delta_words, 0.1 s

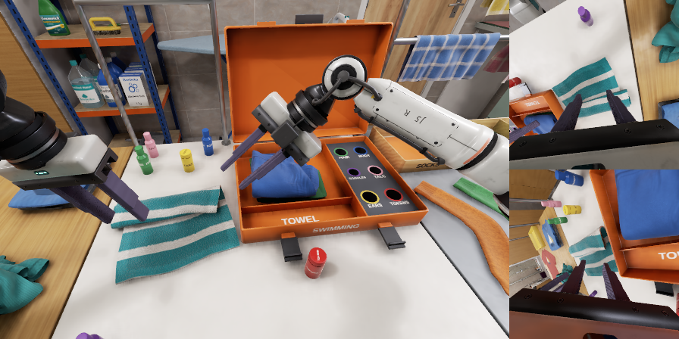R -37 326 348, -68 73 -5, 69 62 -38, 42. L -236 341 258, 19 97 14, -98 18 6, 60. Base. Head -5 42. Camera 1267, 0 67 74, 100 0 0

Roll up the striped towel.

R left 1 down 2 near 7 tipnear 5 cw 5 open 3 L left 4 down 5 near 9 tipnear 4 ccw 12 tipright 6 close 3 B500500500
